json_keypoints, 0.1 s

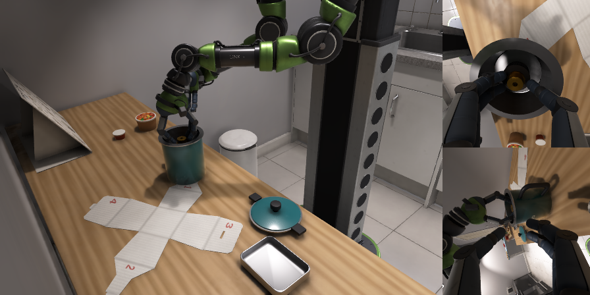R 399 -255 994, 60 72 -34, -22 -26 -94, 34, tips 0 -26 145, 12 25 147, -12 25 146. L 507 -130 956, -9 2 -100, 98 -20 -9, 34, tips 0 26 146, 12 -25 147, -12 -25 146. Base. Camera 908 677 1440, -48 -71 -51, -80 59 -7
{"right": {"points": [327.0, -341.6, 1035.3, 404.7, -247.6, 1019.6, 392.8, -261.8, 968.9], "thumb": [0.0, -26.4, 145.1], "index": [11.5, 24.7, 146.6], "middle": [-11.5, 24.8, 146.5]}, "left": {"points": [517.2, -132.3, 1075.0, 532.9, -135.4, 953.1, 480.5, -124.7, 957.9], "thumb": [0.0, 26.1, 145.7], "index": [11.5, -24.9, 146.9], "middle": [-11.5, -24.6, 146.4]}, "base": [0.0, 0.0, 0.000]}

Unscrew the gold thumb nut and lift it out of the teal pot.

{"right": {"points": [326.9, -341.4, 1035.4, 404.6, -247.4, 1019.7, 392.8, -261.6, 968.9], "thumb": [0.0, -25.8, 145.1], "index": [11.5, 24.7, 146.7], "middle": [-11.5, 24.6, 146.6]}, "left": {"points": [515.7, -131.7, 1075.2, 528.6, -134.5, 953.5, 481.5, -125.0, 957.9], "thumb": [0.0, 21.1, 145.7], "index": [11.5, -19.9, 146.9], "middle": [-11.5, -20.6, 146.4]}, "base": [0.1, 0.0, 0.000]}
